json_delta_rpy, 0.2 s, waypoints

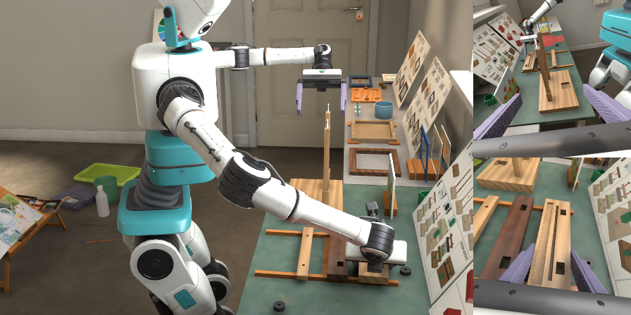R 487 -371 22, 24 69 -69, 94 -33 0, 68. L 495 195 236, -23 -83 -50, -96 27 0, 128. Base. Camera 62 -1485 796, 8 92 -38, 99 -11 -4

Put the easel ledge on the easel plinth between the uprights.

{"right": {"position": {"x": -0.1, "y": 0.0, "z": 13.6}, "rotation": {"roll": -0.1, "pitch": 0.0, "yaw": 0.0}, "grip": 0.45}}
